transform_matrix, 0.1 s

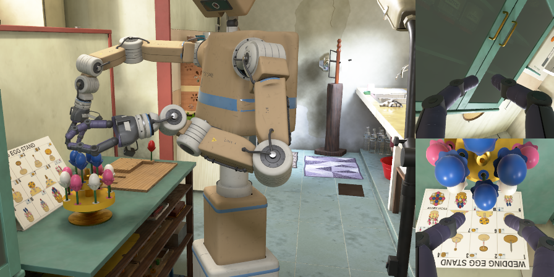R 534 -338 309, 26 -15 -95, 50 87 0, 50, tips 0 -33 146, 0 33 146. L 516 328 467, 99 4 -13, -10 85 -52, 16, tips 0 16 146, 0 -16 147. Base. Camera 487 1324 691, -27 -93 -23, -96 28 -1
right matrix: -0.824 0.502 0.265 0.534 0.478 0.865 -0.153 -0.338 -0.305 0.001 -0.952 0.309; gripper: 0.050; thumb: 0.000 -0.033 0.146; index: 0.000 0.033 0.146
left matrix: -0.094 -0.104 0.990 0.516 -0.530 0.847 0.039 0.328 -0.843 -0.521 -0.134 0.467; gripper: 0.016; thumb: 0.000 0.016 0.146; index: 0.000 -0.016 0.147
base: 0.000 0.000 0.000

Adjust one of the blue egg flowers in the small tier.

right matrix: -0.824 0.502 0.264 0.533 0.478 0.865 -0.153 -0.339 -0.305 0.000 -0.952 0.284; gripper: 0.051; thumb: 0.000 -0.034 0.146; index: 0.000 0.034 0.147
left matrix: -0.094 -0.104 0.990 0.518 -0.530 0.847 0.039 0.329 -0.843 -0.521 -0.135 0.466; thumb: 0.000 0.017 0.146
